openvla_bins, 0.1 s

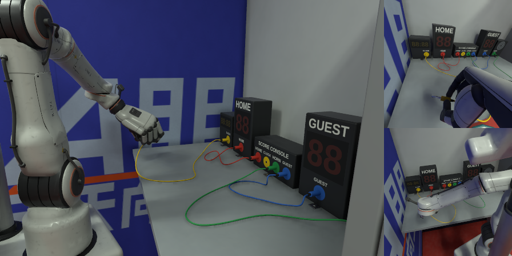R -176 61 1037, 9 78 62, 97 8 -24, 0, tips 25 50 154, 26 79 157, 9 63 92, -14 58 82, -31 58 74. Base. Camera 363, 0 -98 -22

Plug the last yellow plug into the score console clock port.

144 125 116 128 141 132 0 128 128 128 128 128 128 128 128 127 128 128 128 128 128 128 128 128 128
